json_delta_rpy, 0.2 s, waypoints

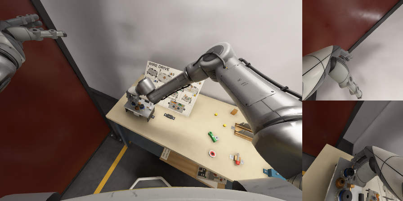R 643 89 130, 0 0 -100, 69 73 0, 29, tips 15 28 134, 26 73 136, 7 73 136, -10 44 71. L 551 291 635, 83 -56 -10, -56 -82 -7, 104, tips 9 10 133, 25 -112 135, 6 -113 135, -11 -113 131. Base. Camera 131 -1 781, 62 -3 -78, -5 -100 0

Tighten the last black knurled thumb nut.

{"right": {"position": {"x": 0.1, "y": 0.1, "z": -3.9}, "rotation": {"roll": 0.1, "pitch": 0.1, "yaw": -0.1}, "grip": 0.19, "thumb": {"thumb_x": 1.0, "thumb_y": 4.0, "thumb_z": 1.0}, "index": {"index_x": 0.0, "index_y": -5.9, "index_z": 0.0}, "middle": {"middle_x": 0.0, "middle_y": -5.9, "middle_z": 0.0}, "ring": {"ring_x": 0.0, "ring_y": 0.0, "ring_z": 0.9}}, "left": {"position": {"x": 0.3, "y": -0.7, "z": 0.0}, "rotation": {"roll": 0.1, "pitch": 0.0, "yaw": 0.0}}, "base": {"forward": 0.0, "left": 0.1, "turn_left": 0.0}}
